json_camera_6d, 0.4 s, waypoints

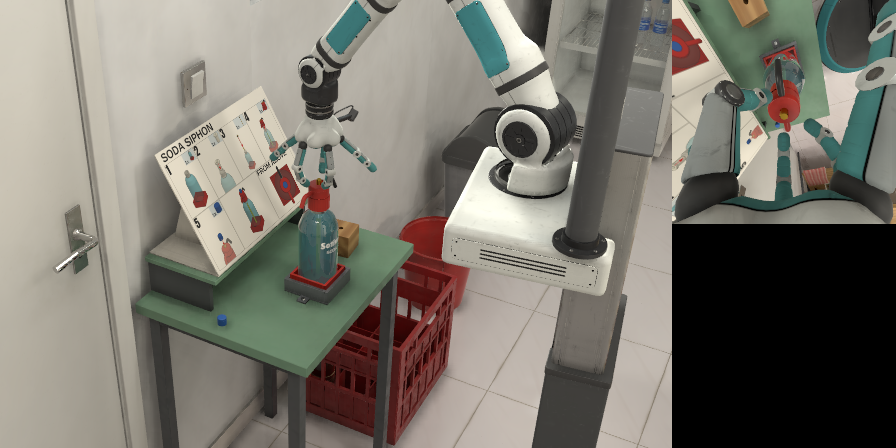R -38 -107 2061, -2 85 53, -21 52 -83, 55, tips 0 -36 146, 113 -37 129, 21 29 146, -21 29 147, -112 -36 129. Camera 1311, 2 -85 -53
{"arm": {"position": [-0.038, -0.107, 2.061], "rotation": [0.978, 0.126, -0.169, -0.210, 0.518, -0.829], "gripper": 0.055, "thumb": [0.000, -0.036, 0.146], "index": [0.113, -0.037, 0.129], "middle": [0.021, 0.029, 0.146], "ring": [-0.021, 0.029, 0.147], "little": [-0.112, -0.036, 0.129]}}

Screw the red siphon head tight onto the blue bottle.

{"arm": {"position": [-0.038, -0.101, 2.063], "rotation": [0.820, -0.292, 0.493, 0.573, 0.447, -0.687], "gripper": 0.054, "thumb": [0.000, -0.034, 0.146], "index": [0.113, -0.037, 0.129], "middle": [0.020, 0.029, 0.146], "ring": [-0.020, 0.027, 0.147], "little": [-0.112, -0.036, 0.130]}}
